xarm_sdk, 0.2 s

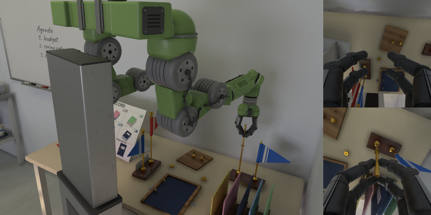R 588 -174 269, 0 0 -100, 61 -79 0, 2, tips 18 -9 147, 18 9 147, -18 4 146, -18 -7 146. L 547 195 334, 0 0 -100, 35 -94 0, 34, tips 18 25 147, 18 -25 146, -18 -25 146, -18 25 146. Base. Camera -428 -737 815, 62 70 -36, 75 -66 2
right.set_servo_cartesian([588.0, -173.6, 269.1, 179.8, 0.1, 37.8])
right.set_gripper_position(12)
right.move_thumb(18.1, -8.7, 146.7)
right.move_index(18.4, 9.1, 147.2)
right.move_middle(-18.4, 4.3, 146.1)
right.move_ring(-18.4, -7.0, 146.0)
left.set_servo_cartesian([547.1, 194.6, 333.5, 180.0, 0.1, 20.7])
left.set_gripper_position(232)
left.move_thumb(18.4, 25.3, 146.7)
left.move_index(18.4, -25.1, 146.5)
left.move_middle(-18.4, -25.1, 146.5)
left.move_ring(-18.4, 24.8, 146.5)
base.move(0.0, 0.0, 0.0)

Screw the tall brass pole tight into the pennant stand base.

right.set_servo_cartesian([585.2, -167.7, 267.3, 179.8, 0.2, 19.8])
right.set_gripper_position(0)
right.move_thumb(18.8, 0.3, 142.9)
right.move_index(15.4, -5.0, 141.2)
right.move_middle(-18.4, -6.2, 140.7)
right.move_ring(-18.4, 3.1, 141.2)
left.set_servo_cartesian([547.3, 194.8, 333.5, 179.9, 0.0, 20.7])
left.set_gripper_position(233)
left.move_index(18.4, -25.4, 147.0)
left.move_middle(-18.4, -25.4, 147.0)
left.move_ring(-18.4, 25.4, 147.0)
base.move(0.1, -0.1, 0.0)
